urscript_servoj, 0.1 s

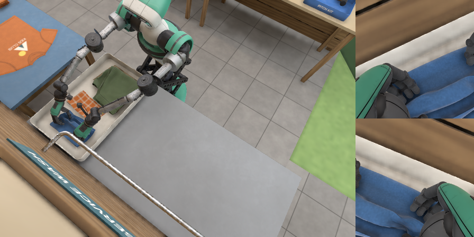R joints 93 6 -107 22 118 -32 8, 786 -88 24, 7 32 -94, 99 7 9, 39, tips 15 19 124, 21 73 125, 4 73 125, -12 69 121, -27 70 110. L joints 97 8 -110 35 93 -31 43, 772 46 25, 8 -31 -95, -100 -6 -6, 36, tips 15 -20 124, 21 -71 125, 4 -72 125, -12 -66 121, -28 -69 109. Torso joints 194. Base. Camera 749 725 1234, -34 -23 -91, -66 75 6
servoj([1.6305, 0.1125, -1.8697, 0.3772, 2.0548, -0.5597, 0.1337]) # right
rq_move(151) # right
set_thumb([0.015, 0.019, 0.124]) # right
set_index([0.021, 0.073, 0.125]) # right
set_middle([0.004, 0.073, 0.125]) # right
set_ring([-0.012, 0.069, 0.121]) # right
set_little([-0.027, 0.070, 0.110]) # right
servoj([1.6871, 0.1311, -1.9276, 0.6175, 1.6284, -0.5492, 0.7591]) # left
rq_move(158) # left
set_thumb([0.015, -0.020, 0.124]) # left
set_index([0.021, -0.071, 0.125]) # left
set_middle([0.004, -0.072, 0.125]) # left
set_ring([-0.012, -0.066, 0.121]) # left
set_little([-0.028, -0.069, 0.109]) # left
set_torso([0.194])
set_base([0.000, 0.000, 0.0000])

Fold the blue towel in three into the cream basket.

servoj([1.6510, 0.1336, -1.8815, 0.4202, 2.0399, -0.5605, 0.1691]) # right
rq_move(152) # right
set_ring([-0.013, 0.068, 0.121]) # right
servoj([1.7027, 0.1446, -1.9282, 0.6450, 1.6226, -0.5604, 0.7757]) # left
set_little([-0.028, -0.068, 0.109]) # left
